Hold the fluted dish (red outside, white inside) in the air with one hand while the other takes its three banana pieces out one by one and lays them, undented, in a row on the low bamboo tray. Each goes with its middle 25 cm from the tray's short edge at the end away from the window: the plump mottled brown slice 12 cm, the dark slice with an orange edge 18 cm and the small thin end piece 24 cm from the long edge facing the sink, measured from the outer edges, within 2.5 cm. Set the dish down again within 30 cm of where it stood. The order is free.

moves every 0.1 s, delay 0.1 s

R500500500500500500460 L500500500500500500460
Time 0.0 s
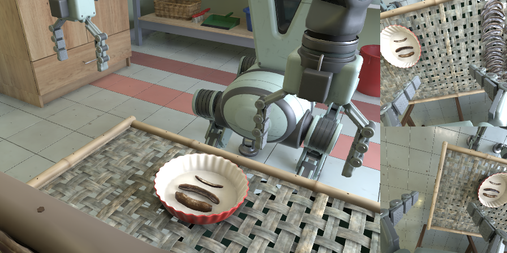C531 R438569432500600500586500450116e439525516 L542573349500600500586500449116e621522380

R509503494500495500460 L499509507502500503460
R522508485500488500460 L497522518504500507460
R530511479500483500500 L495531524505500509500
R531511478500482500500 L494532525506500510460
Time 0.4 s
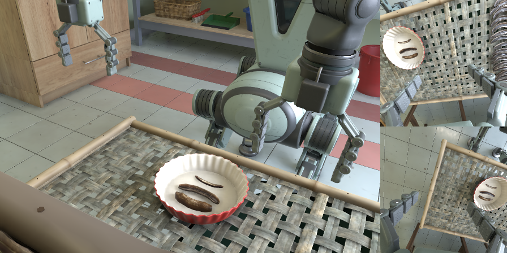C531 R446572427500600500593500464113e440528510 L541582356491600505586510450102e626528382

R531511479500482500460 L495532525506500510460
R532511479500482500460 L496532525506500510460
R532510478499482500460 L495531525506500510460
R531511478499482500460 L495531525506500510460
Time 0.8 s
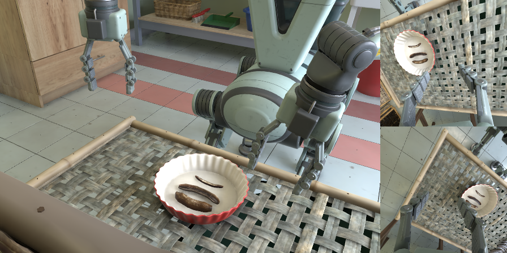C531 R460577417500600500600500492061e444532499 L539596367476596514583527451076e634537387

R531511479500483500462 L495532525505500510460e514517511
R532511479500483500500 L494533524505500509460e511516511
R532510478500482499500 L493531519504500507460
R531511478500482499500 L492528515503500505469
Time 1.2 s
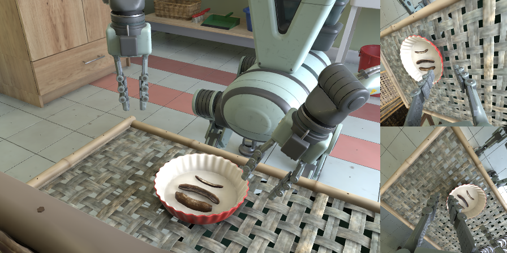C531 R474582407500600501598500519023e449535487 L536610377464591521578541454037e638545392

R531512479499482500500 L493522510
R531511479499482500500e514501476 L495515505
R523507484500487500500 L497507502
R510503493 L499503501
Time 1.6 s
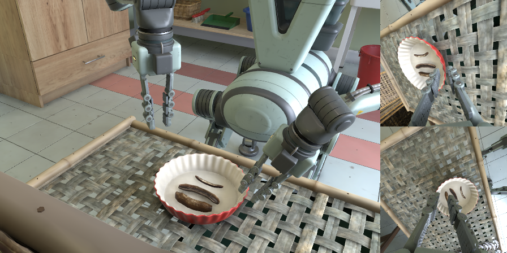C531 R486586399500600501590500543023e455535477 L534617380462590522578544455020e636549393

R501500499499499500500
R499500501
hold
L497507501
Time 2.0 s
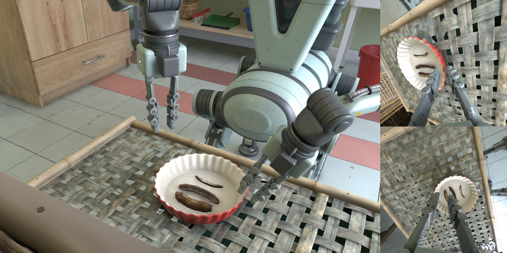C531 R487586398500600500590500544023e455536477 L534617380462590522578544455020e636549394

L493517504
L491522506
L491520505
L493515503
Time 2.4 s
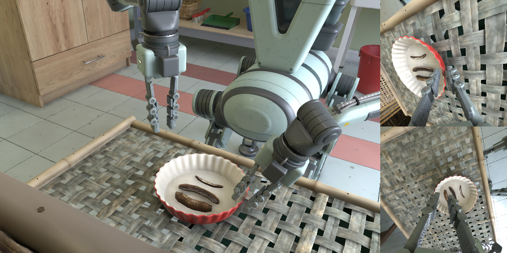C531 R487586398500600500590500543023e455536477 L530626382463590522578544455020e632553395

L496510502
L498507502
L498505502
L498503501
